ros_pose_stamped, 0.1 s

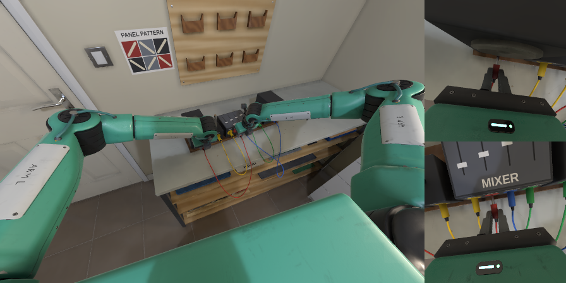R 628 -331 65, 34 4 -94, 14 -99 1, 14. L 599 -108 65, 34 5 -94, 14 -99 0, 14. Base. Camera 131 -25 636, 64 -18 -75, -28 -96 0
right_pose: {position: {x: 0.6281, y: -0.3311, z: 0.0647}, orientation: {x: -0.983, y: -0.068, z: -0.171, w: 0.007}}
right_gripper: {position: 0.0136}
left_pose: {position: {x: 0.5995, y: -0.1079, z: 0.0649}, orientation: {x: -0.983, y: -0.068, z: -0.171, w: 0.013}}
left_gripper: {position: 0.0136}
base: {forward: 0.0000, left: 0.0000, turn_left: 0.000}

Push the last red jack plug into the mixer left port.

right_pose: {position: {x: 0.6352, y: -0.3280, z: 0.0645}, orientation: {x: -0.983, y: -0.071, z: -0.170, w: 0.009}}
right_gripper: {position: 0.0000}
left_pose: {position: {x: 0.5992, y: -0.1079, z: 0.0650}, orientation: {x: -0.983, y: -0.068, z: -0.171, w: 0.013}}
left_gripper: {position: 0.0000}
base: {forward: -0.0001, left: 0.0001, turn_left: 0.000}
